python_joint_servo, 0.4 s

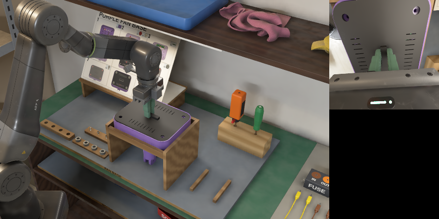R joints 42 36 80 0 64 83, 399 -391 1012, 0 0 -100, 82 -57 0, 13. Torso joints 482. Camera -757 -458 1908, 79 1 -61, 1 -100 -1
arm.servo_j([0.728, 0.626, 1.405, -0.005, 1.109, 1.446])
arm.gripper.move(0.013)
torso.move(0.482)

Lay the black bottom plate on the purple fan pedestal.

arm.servo_j([0.722, 0.633, 1.399, -0.009, 1.109, 1.456])
arm.gripper.move(0.000)
